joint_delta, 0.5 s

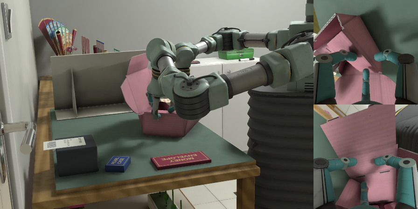R joints 91 32 -98 97 -119 97 83, 512 -138 33, 0 3 -100, -69 73 2, 77, tips 0 -30 132, 26 15 133, -71 34 145. L joints 70 37 -58 105 -136 113 113, 520 128 94, 14 -32 -94, 6 95 -32, 45, tips 0 30 133, 26 -16 133, -26 -15 133. Torso joints 242. Base. Camera 90 1405 439, 32 -92 -23, -95 -32 -4

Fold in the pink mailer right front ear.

R527608472563521487318499t500500500i500500500m504504502 L490499494507489492504511t500500501i517498508m500500500 B500500500
